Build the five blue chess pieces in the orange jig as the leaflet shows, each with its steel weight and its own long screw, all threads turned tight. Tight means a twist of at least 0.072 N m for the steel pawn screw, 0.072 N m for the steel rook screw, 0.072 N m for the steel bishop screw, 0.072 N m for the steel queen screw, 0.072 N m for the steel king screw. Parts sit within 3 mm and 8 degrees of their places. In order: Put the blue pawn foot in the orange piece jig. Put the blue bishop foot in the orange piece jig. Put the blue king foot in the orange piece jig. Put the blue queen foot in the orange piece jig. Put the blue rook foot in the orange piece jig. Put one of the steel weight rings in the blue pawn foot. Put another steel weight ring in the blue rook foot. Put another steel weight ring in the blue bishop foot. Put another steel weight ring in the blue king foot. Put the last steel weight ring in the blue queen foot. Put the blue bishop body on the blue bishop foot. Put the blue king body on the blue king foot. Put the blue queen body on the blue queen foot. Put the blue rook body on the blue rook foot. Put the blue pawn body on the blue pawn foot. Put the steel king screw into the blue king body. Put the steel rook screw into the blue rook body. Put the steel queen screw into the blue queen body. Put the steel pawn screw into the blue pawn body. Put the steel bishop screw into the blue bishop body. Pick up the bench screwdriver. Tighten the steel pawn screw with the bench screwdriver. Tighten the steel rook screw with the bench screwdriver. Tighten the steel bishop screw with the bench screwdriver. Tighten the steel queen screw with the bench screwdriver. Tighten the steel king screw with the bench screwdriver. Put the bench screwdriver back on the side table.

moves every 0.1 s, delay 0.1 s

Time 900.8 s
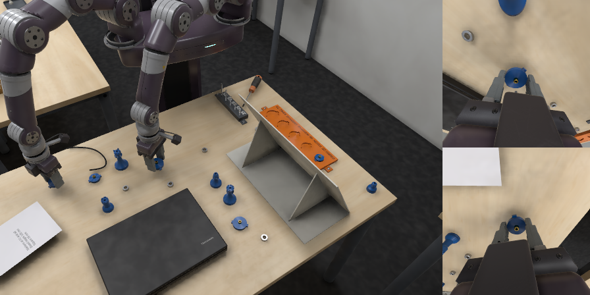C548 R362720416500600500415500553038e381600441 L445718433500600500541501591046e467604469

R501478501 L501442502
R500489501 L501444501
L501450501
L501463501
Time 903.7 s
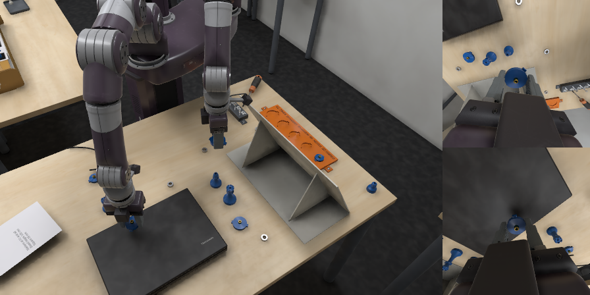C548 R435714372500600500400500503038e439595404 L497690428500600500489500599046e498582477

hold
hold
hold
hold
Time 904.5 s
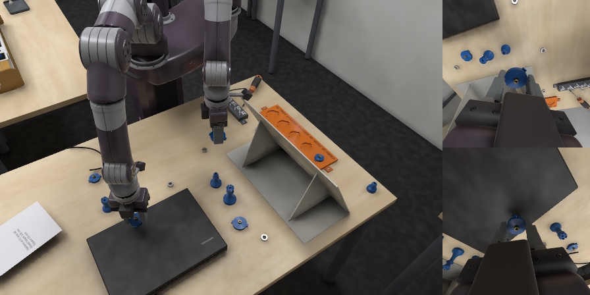C548 R440715379500600500400499507038e442593405 L497687436500600500489500599046e498575481

R529500549500509500500 L502486557500499500500
R530501549500509500500 L503489559
R530502549500509499500 L506491558501499500500
R531502550501509499500 L510492557
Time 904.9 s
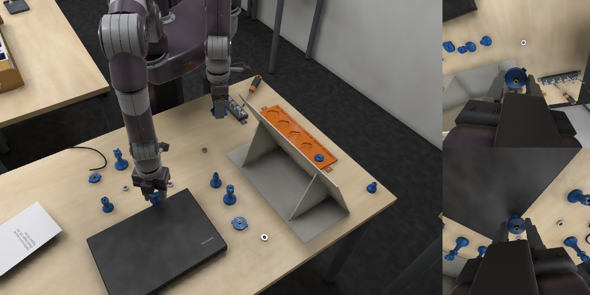C548 R453716398500600500402500520038e452590411 L499682459500600499487501599046e499562492

R530502551501509500500 L520495553501498500500
R529502551500509500500 L532499547
R530501549500509500500 L542502541501498500500
R530501549500508499500 L546503536
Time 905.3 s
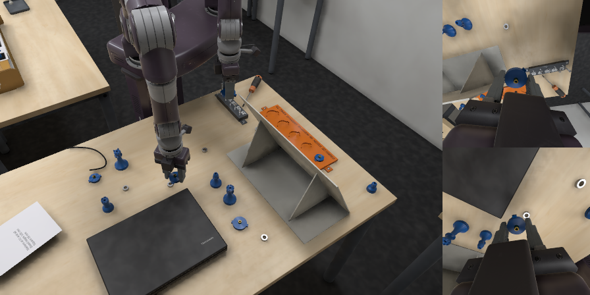C548 R466717419499600500406499533038e467590418 L511681479500600499485501599046e508556499

R529502549500508499500 L547503534501499500500
R529502549501509499500 L548503533501499500500
R529502549501509499500 L548504534501498499500
R530501549501509499500 L548504534
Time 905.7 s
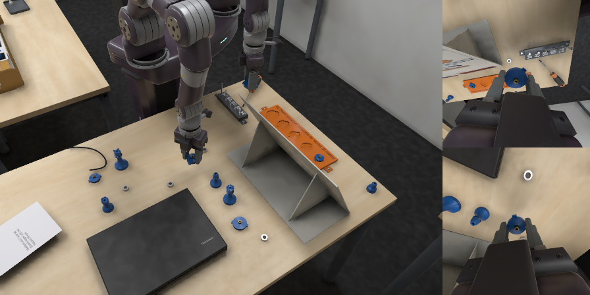C548 R478718438499600500410499545038e487591432 L531683492499600500483500599046e524557504

R528500550501508499500 L548504534500499499500
R527499551501508499500 L549502532500499500500
R526498552501508499500 L550501532500498500500
R525497552501507499500 L550500531
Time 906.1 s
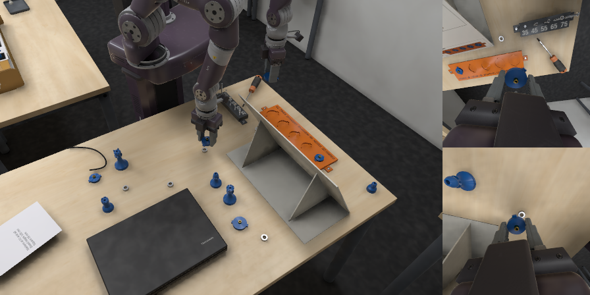C548 R490718460499600499416500555038e502592457 L551685506500600500481500598046e542558514

R525495550501506499500 L550501532500499500500
R527494549501506499500 L549502532500499500500
R534493545501506499500 L546503531
R539493540501506500500 L540503528501499499500
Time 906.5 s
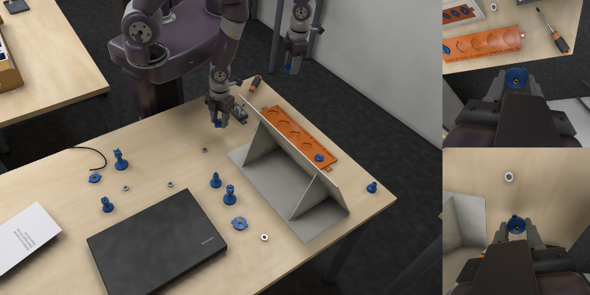C548 R502715480500600499422501562038e505588481 L571686520499600499480501598046e554561527

R544493533501507500500 L531502520
R548494527501507500500 L520501513501499499500
R551497517501507500500 L509500506
R553499508500507499500
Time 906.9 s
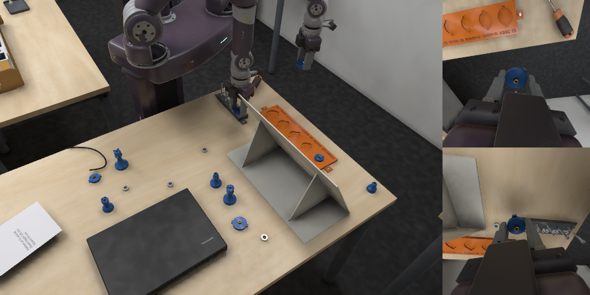C548 R522714491499600500428499570038e507588488 L580687526499600500479500598046e558563532

R552503496500508499500
R552506487500508499500
R552508482500508499500
R551508479500508499500
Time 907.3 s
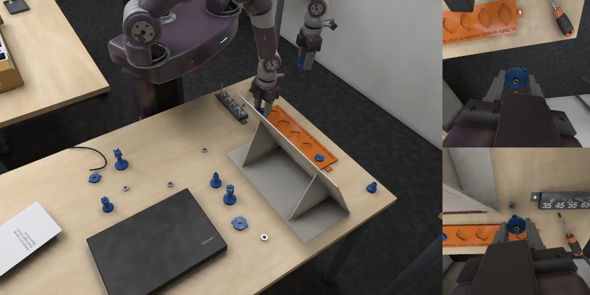C548 R544716487499600500436499577038e514596483 L580687526500600500479500598046e558563532

R551509479500508498500
R551509479500508498500
R544508481500507499500
R536506485500506499500
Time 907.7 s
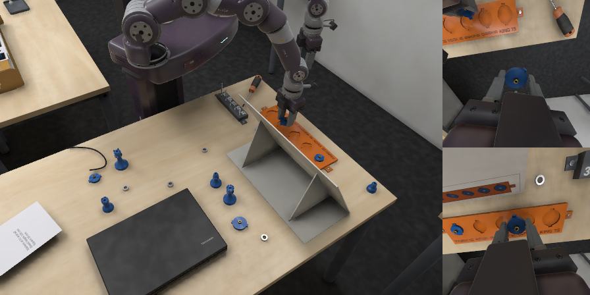C548 R564720478499600501446499584038e520609477 L580687526500600500479500598046e558563532

R523507490
R511508495
R503506498
R500501500500501499500
